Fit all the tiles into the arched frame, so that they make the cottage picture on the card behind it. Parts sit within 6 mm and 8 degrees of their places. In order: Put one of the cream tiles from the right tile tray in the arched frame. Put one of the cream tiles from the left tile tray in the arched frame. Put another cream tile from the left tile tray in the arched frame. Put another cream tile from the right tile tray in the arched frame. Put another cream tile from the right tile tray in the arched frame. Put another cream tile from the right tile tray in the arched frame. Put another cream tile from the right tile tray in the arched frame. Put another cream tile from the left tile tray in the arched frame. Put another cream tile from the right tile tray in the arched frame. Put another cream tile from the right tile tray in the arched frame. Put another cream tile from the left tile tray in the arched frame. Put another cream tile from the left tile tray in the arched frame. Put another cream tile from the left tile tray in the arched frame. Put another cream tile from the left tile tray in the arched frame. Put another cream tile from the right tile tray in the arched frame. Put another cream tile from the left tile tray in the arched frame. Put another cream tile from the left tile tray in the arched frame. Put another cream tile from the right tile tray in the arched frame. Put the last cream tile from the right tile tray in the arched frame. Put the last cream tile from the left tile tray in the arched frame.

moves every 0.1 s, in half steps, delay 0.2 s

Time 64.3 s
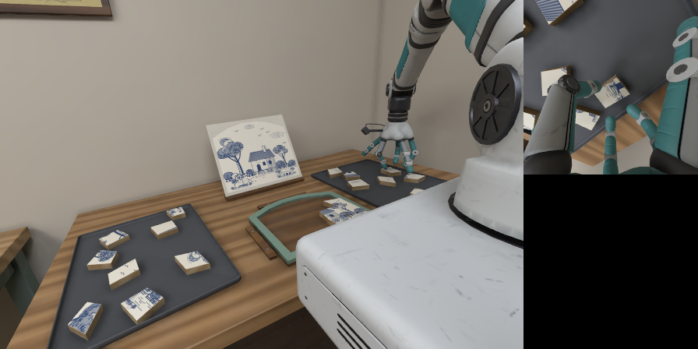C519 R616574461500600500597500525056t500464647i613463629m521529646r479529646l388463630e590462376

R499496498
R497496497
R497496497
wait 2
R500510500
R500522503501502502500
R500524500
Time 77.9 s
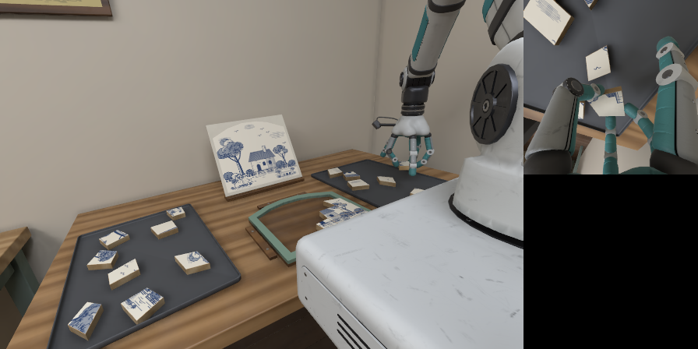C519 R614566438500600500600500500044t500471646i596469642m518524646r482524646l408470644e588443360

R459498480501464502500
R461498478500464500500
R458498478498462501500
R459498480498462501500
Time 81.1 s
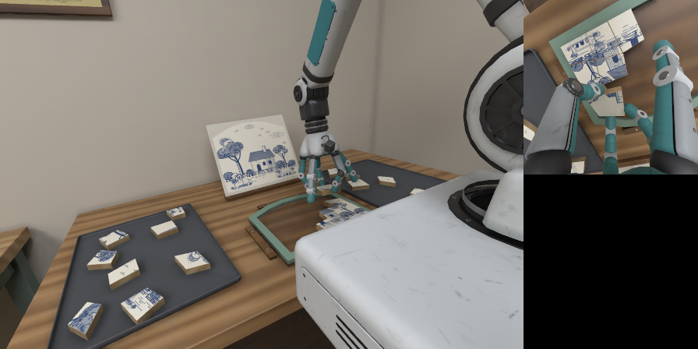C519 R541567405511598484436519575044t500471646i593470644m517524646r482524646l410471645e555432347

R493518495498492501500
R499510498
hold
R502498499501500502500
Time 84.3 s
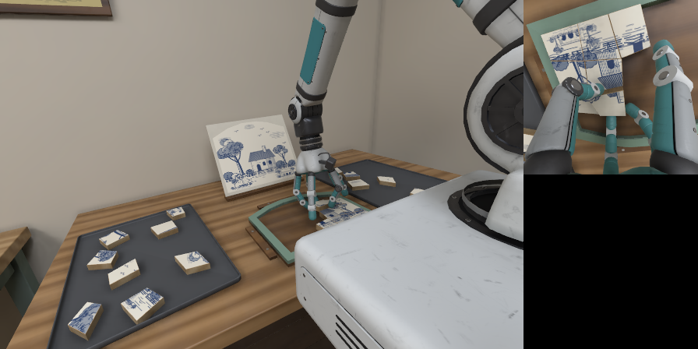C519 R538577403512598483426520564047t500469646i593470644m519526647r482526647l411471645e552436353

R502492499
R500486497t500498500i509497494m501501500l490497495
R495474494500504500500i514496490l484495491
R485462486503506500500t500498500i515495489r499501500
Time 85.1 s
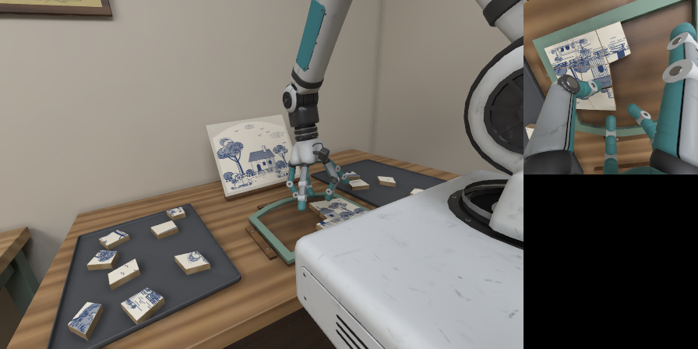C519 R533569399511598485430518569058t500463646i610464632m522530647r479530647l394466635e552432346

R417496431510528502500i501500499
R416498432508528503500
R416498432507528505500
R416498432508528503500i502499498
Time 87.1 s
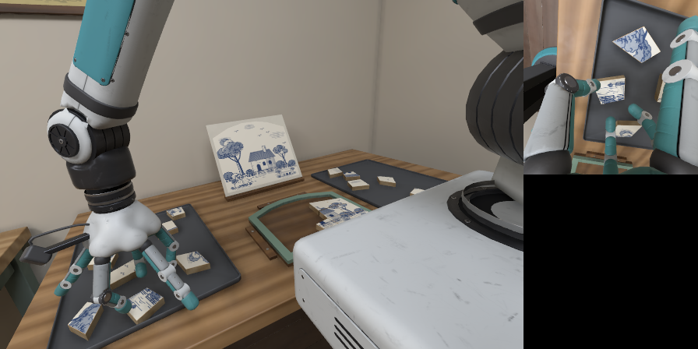C519 R448573332501600500519500598061t500462647i613463629m523531647r477531647l387463629e517436315

hold
hold
hold
R500510500
R500520500t500502500m498498500r502498500
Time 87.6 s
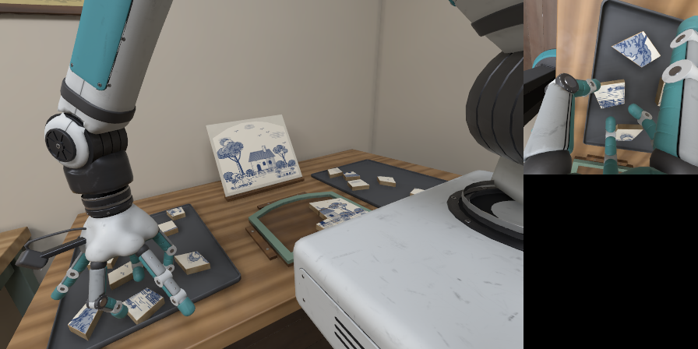C519 R447574331500600500520500598061t500462647i613463629m523531647r477531647l387463629e516437315

R502520499t500501500m498498499r501498499
R502514499t500505499i498501502m496496499r503496499l502501501
R503512500t500502500i499500500m499499500r501499500l500500499
R503510500t500503499i499500501m498498499r502498499l501500500
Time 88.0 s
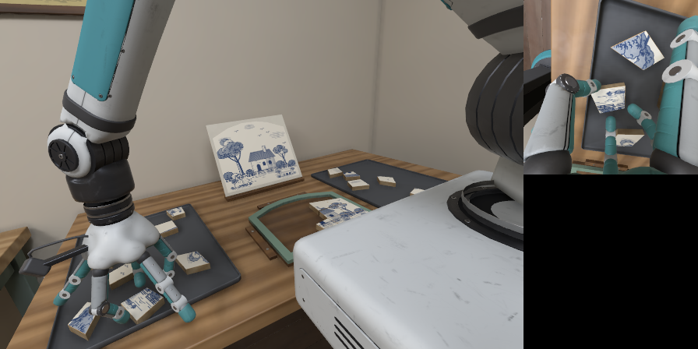C519 R447577331500600500520500598058t500463646i613463629m522530647r478530647l387463629e514439316

R503506500t500500501i501500499m500499500r500500501l498499499
Rt500503500m498496500r502497500
Rt500504501
Rt500501500m499500500r500499500
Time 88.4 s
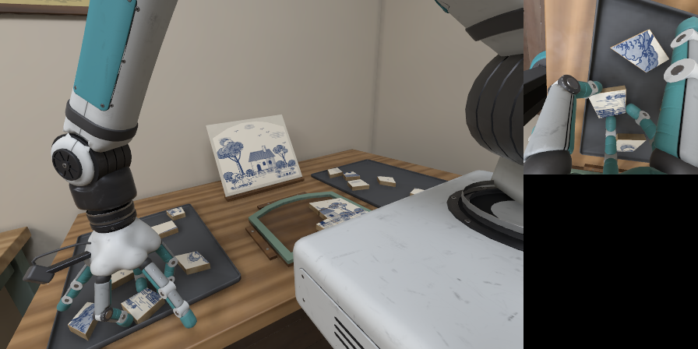C519 R447580332500600500520500598052t500466646i613463629m520527646r480528646l388463629e512440316

Rt500503499i501499499m498498499r502498499l502501502
Rt500506497i498500501m497496498r503495498l506502505
Ri495502504l506502505
R502492499t500506498i494502505m497495498r504495498l506502505
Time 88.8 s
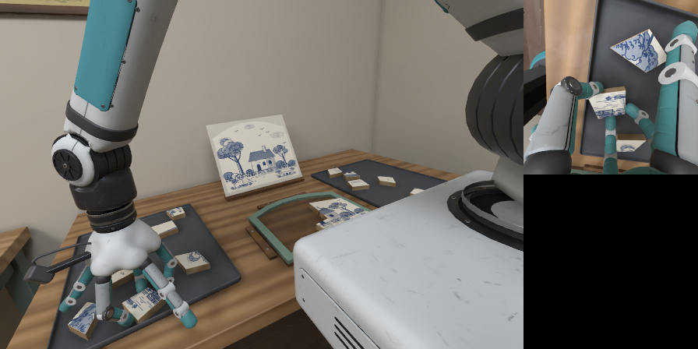C519 R447580332500600500520500598049t500467647i610464632m519526647r480527647l387463629e512440316

R503484497i494502505l506502505
R506470500501498502500i494502505l506502505
R514460504502496499500i494502504l506502504
R529456512500490500500m496497499l506502504
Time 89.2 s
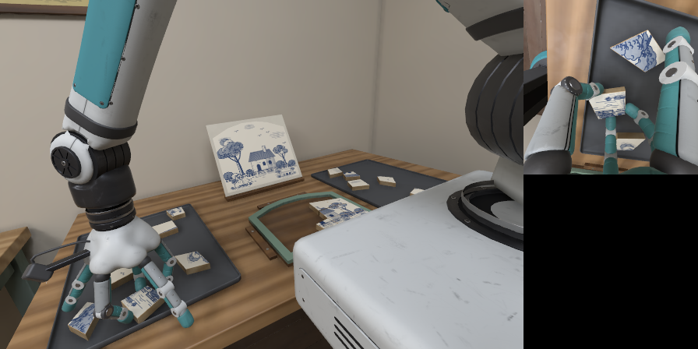C519 R446578331500600500520500598047t500469646i604466636m519525646r481526646l395466635e513439316

R548458522500482500500l506502504
R570466532500472500500i496501502l507502504
R583478539500468500500i495502503
R588490541500466500500
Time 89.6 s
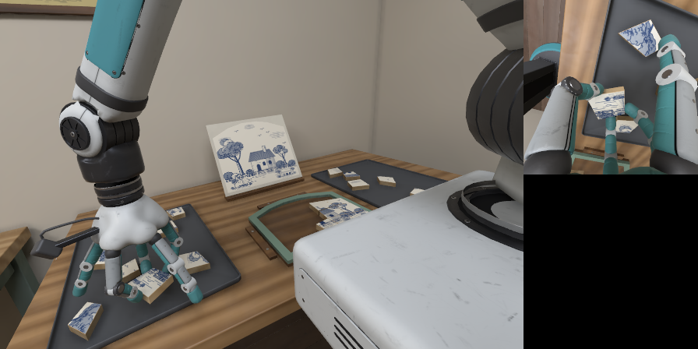C519 R452570334500600500511500599046t500469646i598468641m518524646r481526646l402468641e521433316

R588496541502466499500i496501502l503501502
R585498541500466497500
R586498539499464496500
R588498541500464494500i498501501l501500500
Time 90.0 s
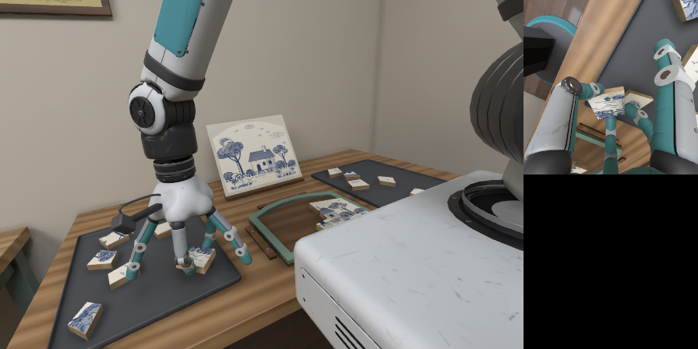C519 R471567343499600500486500599046t500469646i593470643m518524646r481526646l407470644e533427318

R586498542499466493500
R585498541499466493500
R585500541499466493500i498501501r504494498l501501500
R586500539499466493500
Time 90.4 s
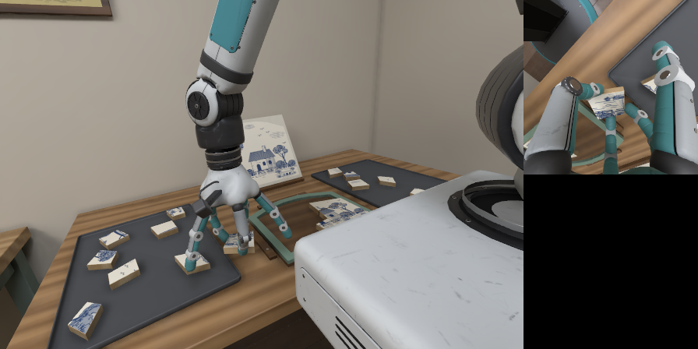C519 R490567353503600499460502592046t500469646i591470645m518524646r481526646l409470645e542425319

R585502541498466494500
R585504541498466494500
R585508541499468493500
R572514535499472493500
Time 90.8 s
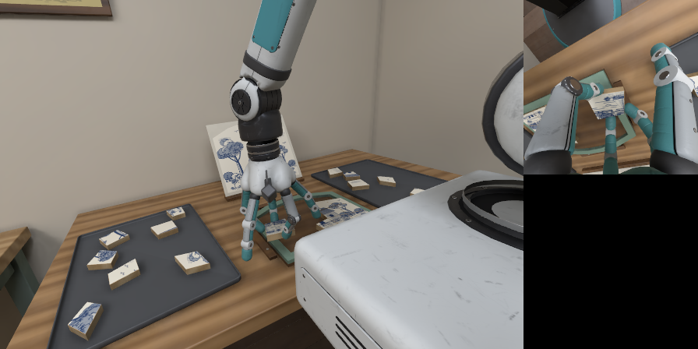C519 R508567362507600499438505578046t500469646i589471645m518524646r481526646l411471645e549423321

R557518527498476494500
R537520518499484496500
R519518510
R508508503500498500500
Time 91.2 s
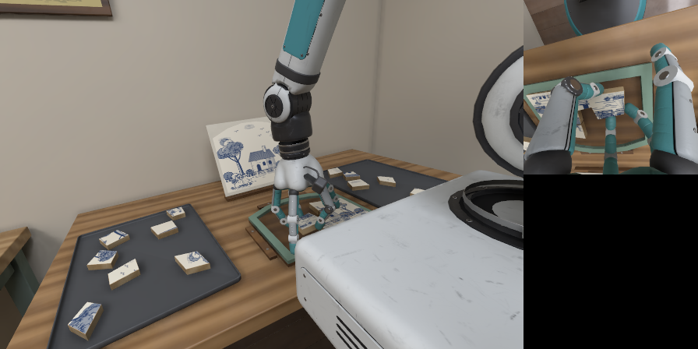C519 R524570369511599499423510562046t500469646i589471645m518524646r481526646l411471645e551423325

hold
R502498499
hold
R502500499
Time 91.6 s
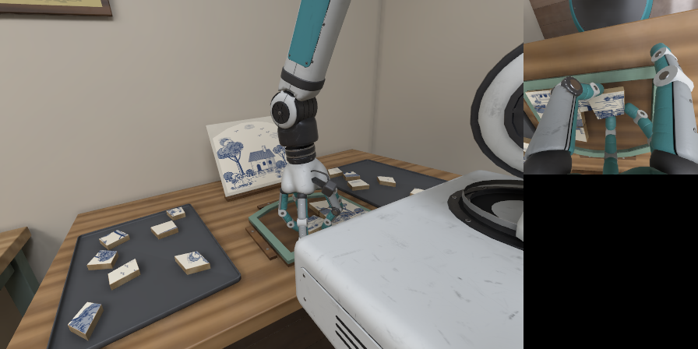C519 R526573371512599499420510560046t500469646i589471645m518524646r481526646l411471645e551424328

R500504500497504500500
R497510500496506498500
R497516500m496498499
R502518499
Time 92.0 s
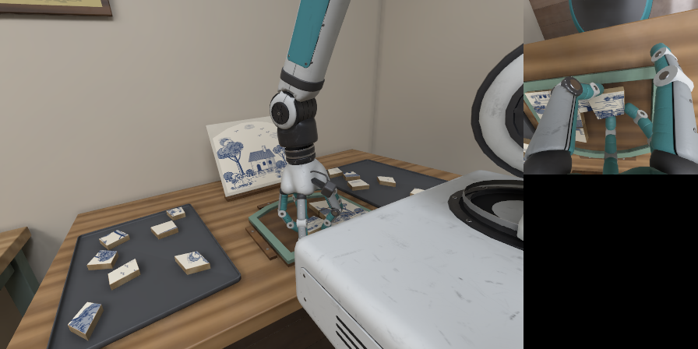C519 R526574371512599497422511561046t500469646i589471645m518524646r481526646l411471645e549425329

R503514500498500501500
R504510499
R509504498
R512500495
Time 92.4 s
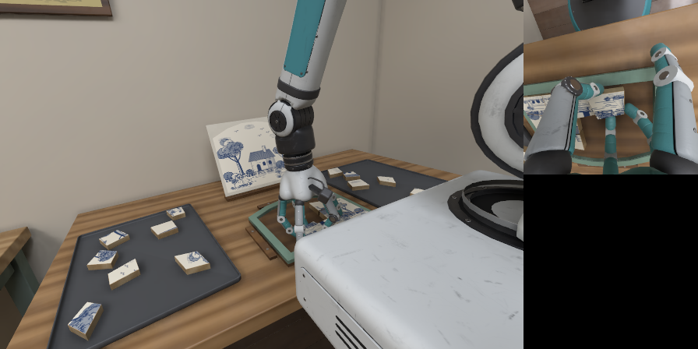C519 R525577371513599496422512562046t500469646i589471645m517524646r481526646l411471645e547427332

R510498497
hold
hold
hold
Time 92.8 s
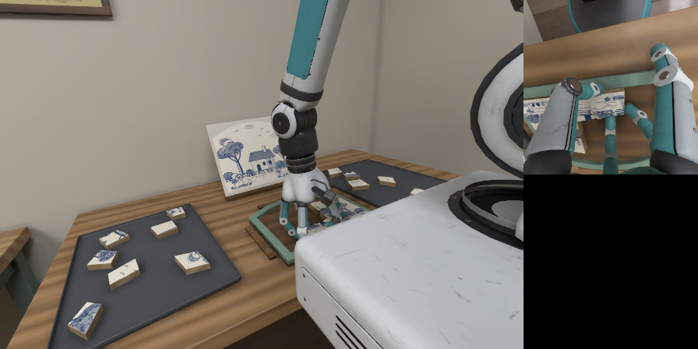C519 R527578370512599496422512562046t500469646i589471645m517525646r481526647l411471645e548427332

hold
Rm498497498r505494497
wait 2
R503500497t500502500m499499500r503497499
Rt500501500m500500501r500500501
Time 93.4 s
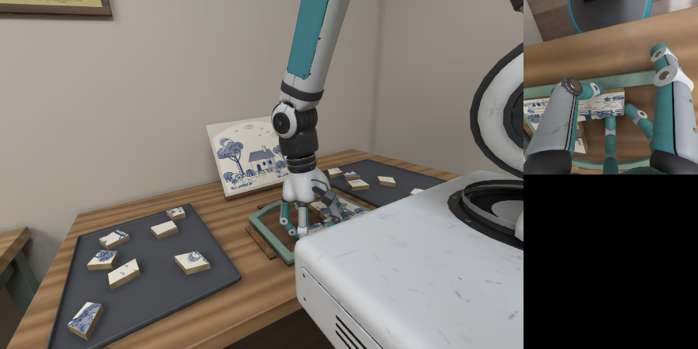C519 R527578370512599496422512562046t500469646i589471645m517525646r481526646l411471645e548427332

Rt500499500m500501500r500501500
Rm500501500
Rt500498500m501501500r500500499
Rt500498500m501501500r499500500
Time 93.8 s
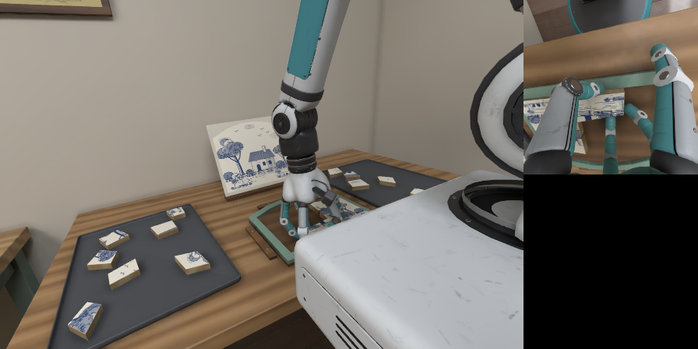C519 R527578370513599496422512562048t500469646i589471645m517525646r480528647l411471645e548427332

R503498500t500497500m502503500r498502500
R503496500r498502500
R503492500
R503486500t500499500i507498496m502502500l493498497
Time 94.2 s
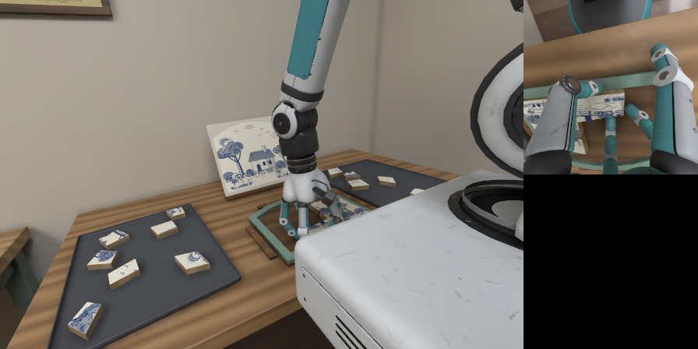C519 R527578370513599496422513562053t500466646i589471645m519527646r478529647l411471645e548427332

R505474503500498500500t500499500i513496492r501500500l485495491
R509464513500494500500t500498500i515495491m502502500r500500499l485495490
R517460533500488503500t500497500i515495490m502502500r499501499l487496491
R526464554498480504500i511496492r499501500l491497493
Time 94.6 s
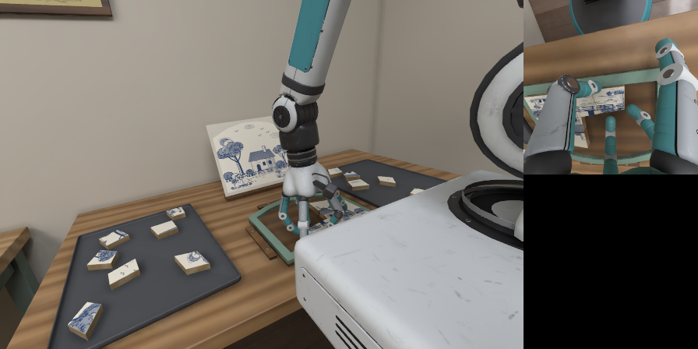C519 R527574371513599496421512561057t500464646i598469641m521529646r478530647l401468640e550425330

R535476575500474506500i507497494l493498495
R540486587500468506500l496498496
R541492591500466506500m501500500l497499497
R541496591500466506500i502500498
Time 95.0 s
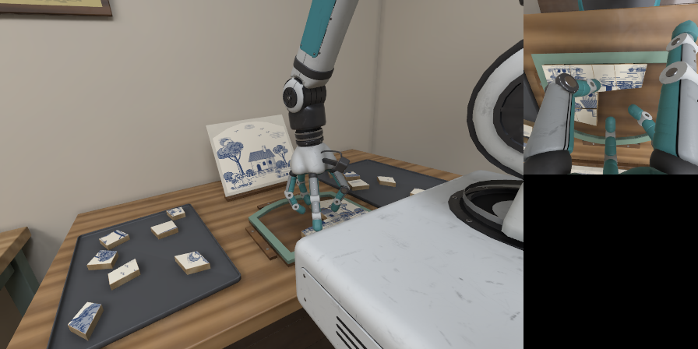C519 R533567384509600497412510547061t500462646i611464631m522531646r477531647l389464631e555424329

R541500591500466506500i501500499
R541500591500464506500i501500499
R542498593502464506500i502499498
R541498591502466506500
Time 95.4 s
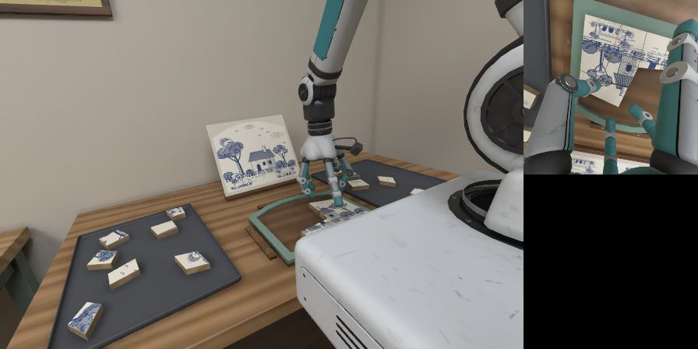C519 R542567405505600497403506522061t500462646i611464631m523531646r477531647l387464629e557428340

R541498588502466506500
R541498591504466505500i501500499
R541498591503466503500
R541500591501464502500
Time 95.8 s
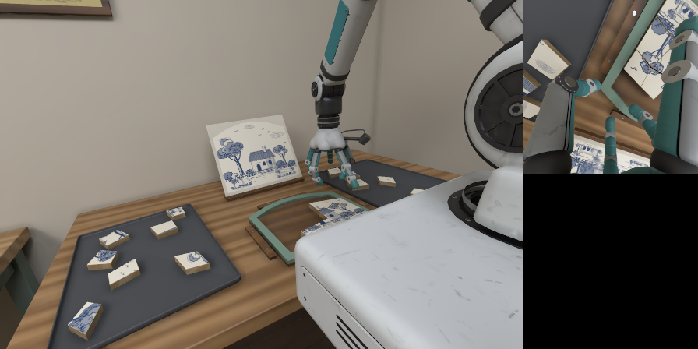C519 R550567425501600499400501495061t500462646i613463629m523531646r477531647l387463629e560434351

R541502591503464500500
R540504590503466500500i502499498
R540508590502466499500
R539514588502468499500
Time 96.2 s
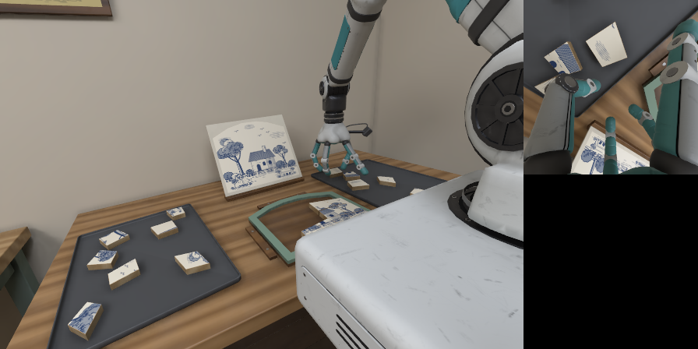C519 R559567446500600500405500469061t500462646i611464631m523531646r477531647l387463629e564443363

R532518575502472499500
R525518557503478500500
R518514537501486502500
R510512521500492500500
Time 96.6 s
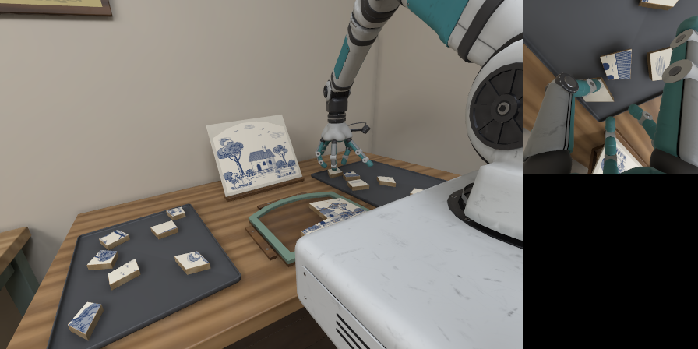C519 R566571464500600499415500448061t500462646i613463629m523531646r477531647l387463629e567456375

R504506507502496499500
R500500500
hold
hold
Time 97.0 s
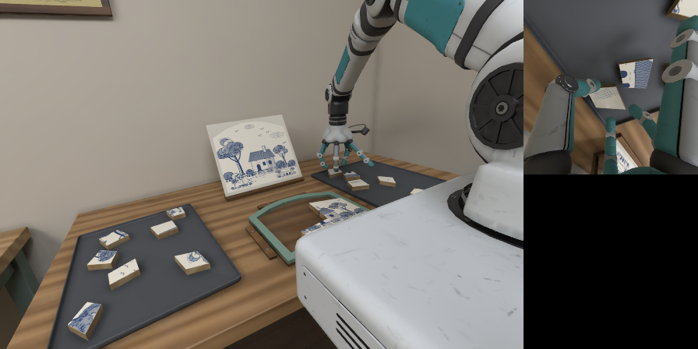C519 R568573469500600500418500443061t500462646i613463629m523531646r477531647l387463629e568462379

hold
hold
R499498498
R496496498
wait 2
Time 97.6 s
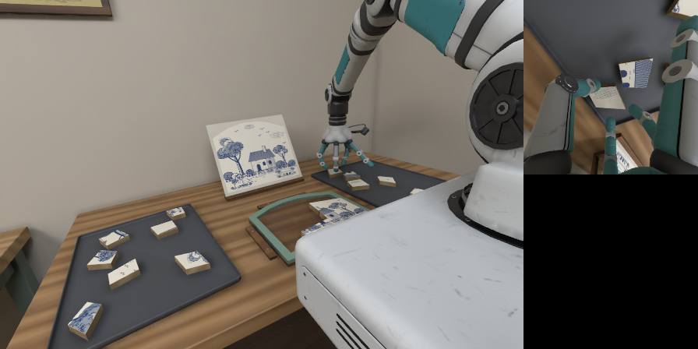C519 R568573469500600500418500443061t500462646i613463629m523531646r477531647l387463629e568462379

hold
R500510500
R500522503
R498526501
R499520498t500501500m499499500r501499500
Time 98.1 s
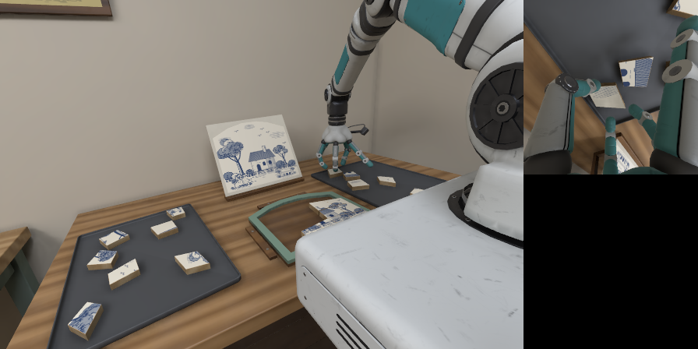C519 R568574469500600500418500443061t500462646i613463629m523531646r477531647l387463629e568462379

R500512497t500504500m497496500r503496500
R502508499r503496500
Rt500504500m497496500r503496500
Rt500504500m497496500r503496500
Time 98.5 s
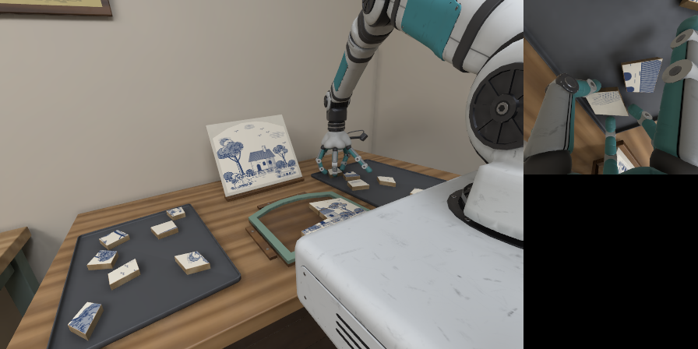C519 R568579469500600500418500443058t500463646i613463629m522530646r478530647l387463629e568465381

Rt500504500
Rt500501499i499500501m499499499r502498499l501500501
Rt500504498i497501503m497497498r504496498l503501503
R500492497t500505498i493503506r504495497l506502505
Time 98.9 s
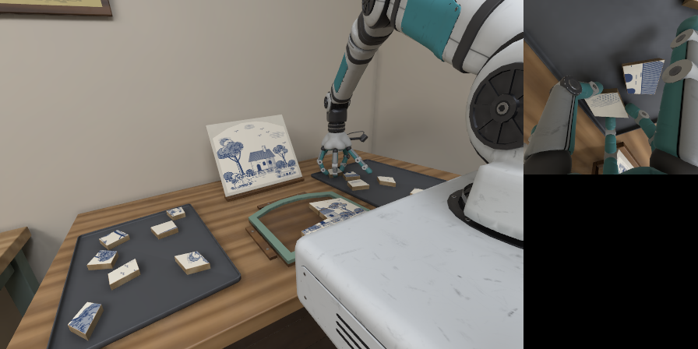C519 R568580470500600500418500443049t500467647i613463629m519526647r480526647l387463629e568466381

R500484497t500506498i493503507m496497498l506502505
R499470496501502502500i494502505r504495498l506502505
R498460491500504500500i494502505l506502505
R493454480500512500500i494502505l506502504
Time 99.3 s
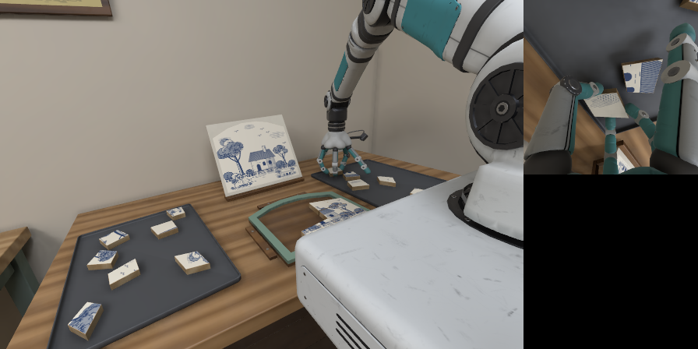C519 R568578469500600500418500443048t500468646i607465634m519525646r481526646l392465633e568465381

R487458469500522500500i494502504l506502504
R482468460500530500500i497501502l506502504
R479482454500534500500i499500501m497498500l507502504
R478492453500534500500i497501502l507502504
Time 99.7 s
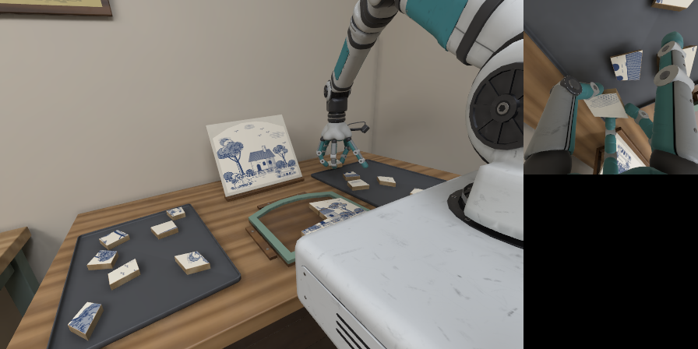C519 R566570466500600501413500451047t500469646i600468640m519525645r481526647l399467639e567457376

R478496453498534501500i498501501l507502504
R478498453498534501500
R481498453500534500500i499500500m496498498l504501502
R481498453499536498500i497501502
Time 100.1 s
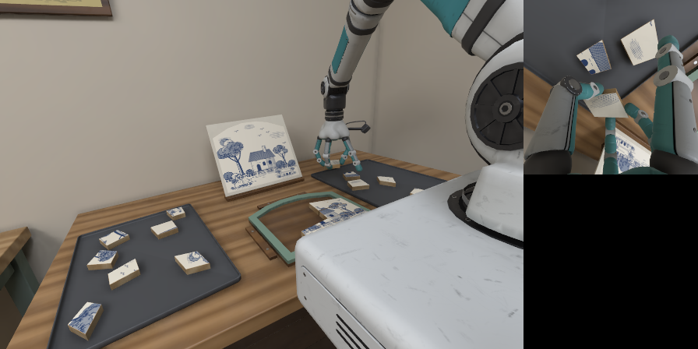C519 R561567456500600500403500476047t500469646i597469642m519525646r481526647l407470643e565449370

R480498452499536498500
R478498453500534500500i496501502r505495497
R479498454500534500500i499500500m497499499
R481498453499534498500
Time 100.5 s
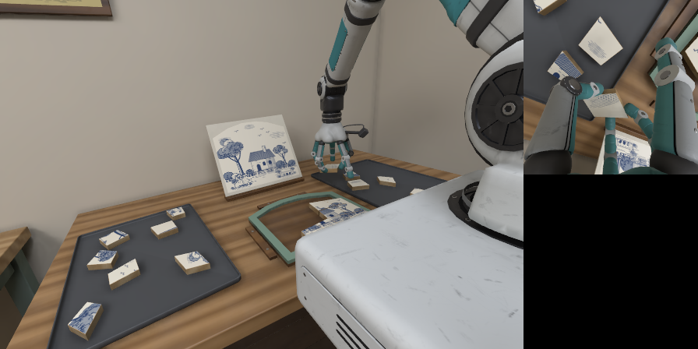C519 R557567446501600500400501503047t500469646i595469643m518525646r480526647l411471645e563444364

R478498453499534498500i498500500r505495498
R478498453500534500500
R480498452500534500500i496501502m496499499
R481498453500536497500
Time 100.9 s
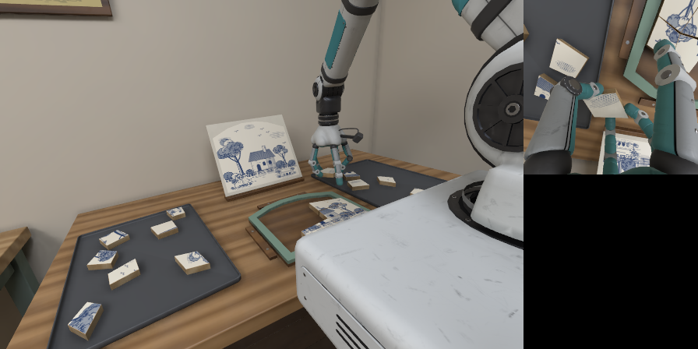C519 R552567436502600500404502529047t500469646i593470643m518525646r480526646l411471645e561439358

R481500453500536497500
R479506454500534500500
R481508456500534500500
R483512459500530500500
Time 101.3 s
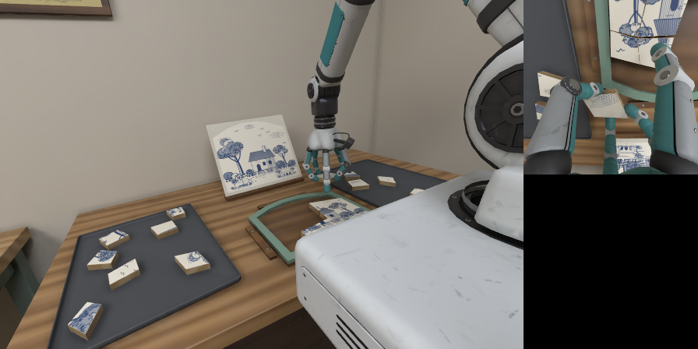C519 R547568425503600500416503554047t500469646i589471645m518525646r480526647l411471645e559435353

R487516466500524500500
R493520480500514500500
R497518490500508500500
R499510496
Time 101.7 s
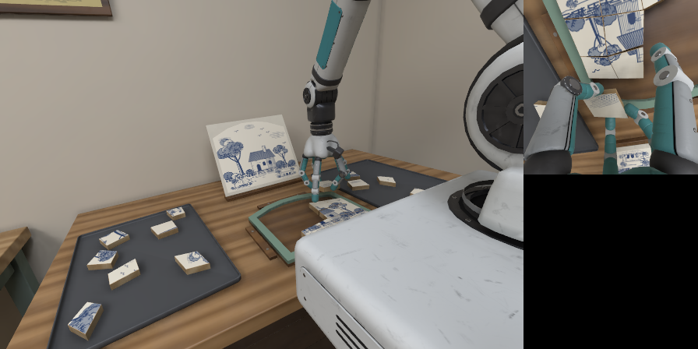C519 R543571417503600500430503571047t500469646i589471645m518525646r480526647l411471645e557433350

hold
hold
hold
Rr506494497
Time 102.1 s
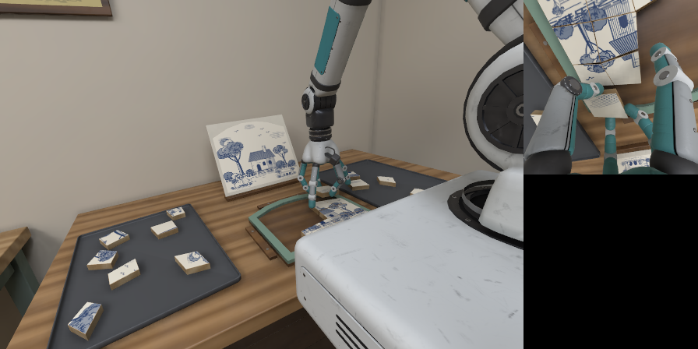C519 R543573415503600499432503574047t500469646i589471645m518525646r480526647l411471645e557434351

hold
R504500499
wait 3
R497504500502504499500
R496510501503506497500
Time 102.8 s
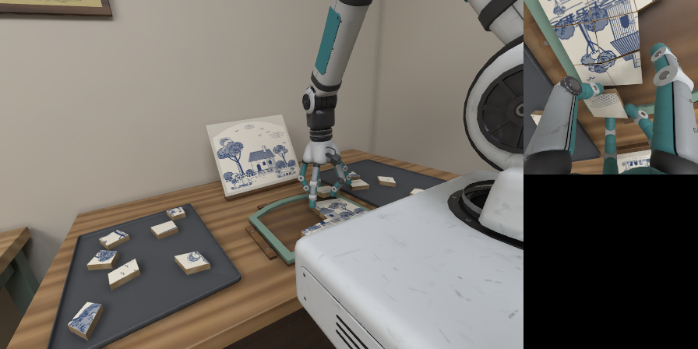C519 R543574415503600499432503574047t500469646i589471645m518525646r480526646l411471645e557434351

R497510500
R502506499
R505502493
R505500490500500497500
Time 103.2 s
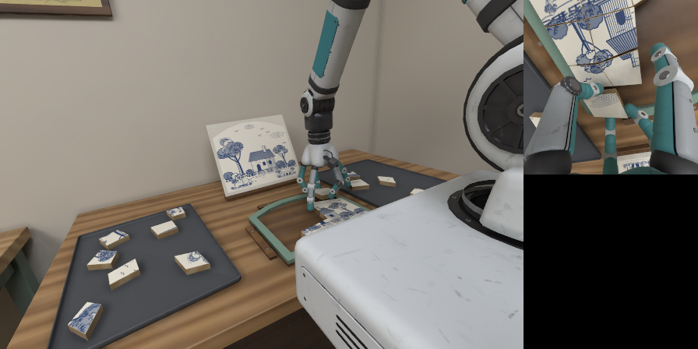C519 R542575416505600500435503576047t500469646i589471645m518525646r480526646l411471645e556435352

R500500494498502489500
R496500498493502480500
R493502501492500475500
R496502501495500475500r507494497
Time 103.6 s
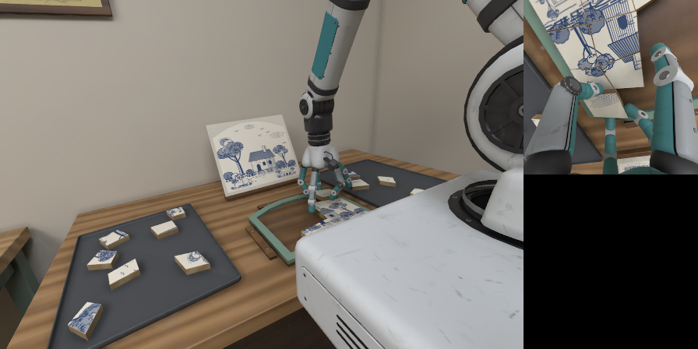C519 R543576415508600500435505576047t500469646i589471645m518525646r480526646l411471645e555435352

R501500502497500484500
R507498499
R507498499
hold
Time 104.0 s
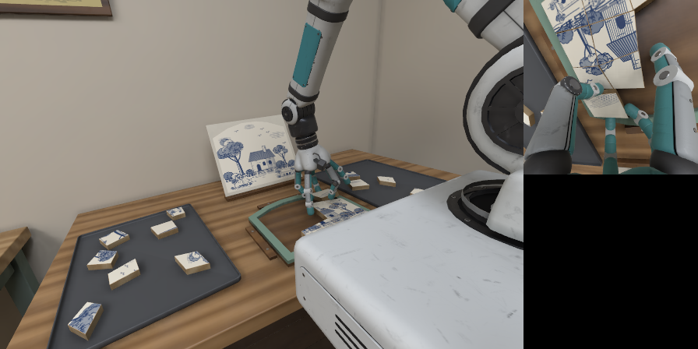C519 R542577415524597495437519575047t500469646i589471645m518525646r481526646l411471645e550438355

hold
Rt500503499m498499500r505495498
Rt500501500m499500500r502498499
Rt500499500m500501500r500501500
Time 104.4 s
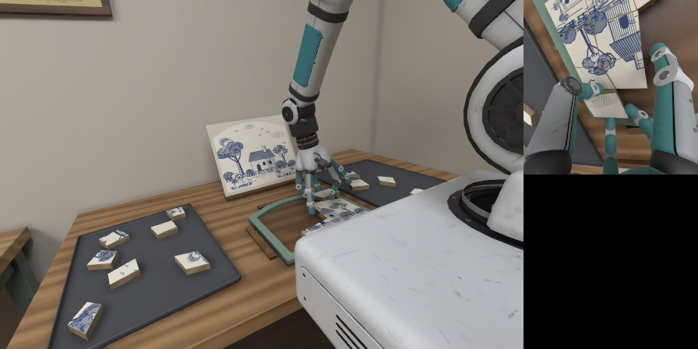C519 R543577415525597495437520575047t500469646i589471645m518525646r481526646l411471645e550438355

hold
Rt500499500m500501500r499501500
Rt500499500m500501500
R503498500t500497500m502503500r498503500
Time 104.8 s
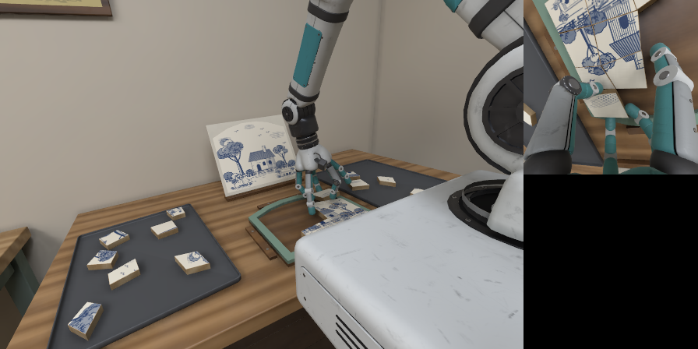C519 R543577415525597495437520575050t500467646i589471645m519526646r480527647l411471645e550438355

R503496500
R502492499
R502486499t500498500i511497494m501502500l489497494
R504474502498496501500i513496492m501502500r500501500l487496492
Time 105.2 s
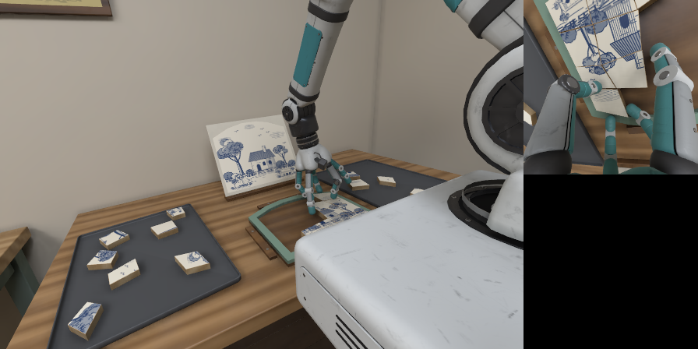C519 R543576415525597495437520575055t500465646i589471645m521528646r478529647l411471645e550438355

R509464508500492503500t500500501i516495489m500501500r501500500l487496492
R519464516498486504500i513496491l488496491
R525472523497478508500i511497492l490497493
R530482532495472510500l492498494
